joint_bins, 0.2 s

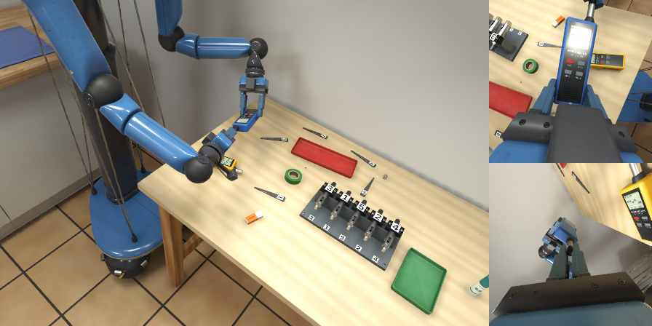R joints -7 21 56 76 -95 -168, 487 54 194, -25 95 -21, -39 -30 -87, 12. L joints 23 -6 108 39 -91 -96, 455 224 167, 38 -52 -77, -92 -30 -25, 55. Torso joints 830. Base. Camera 916 -581 855, -34 61 -71, 80 59 11

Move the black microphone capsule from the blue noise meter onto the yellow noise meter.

127 129 126 128 129 128 73 128 128 128 128 128 128 121 128 128 128 128
